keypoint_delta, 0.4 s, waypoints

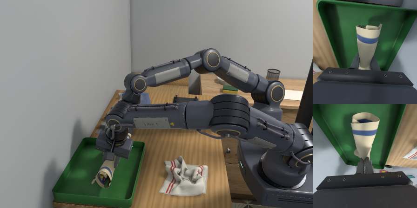R -126 587 837, -27 88 -39, 96 24 -13, 3. L -143 625 774, -21 95 24, -96 -24 13, 27. Base. Camera 706, 1 46 89, 100 -2 0

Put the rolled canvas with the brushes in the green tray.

R500508500504501500496499502 L496506502514506497506500498 B500500500
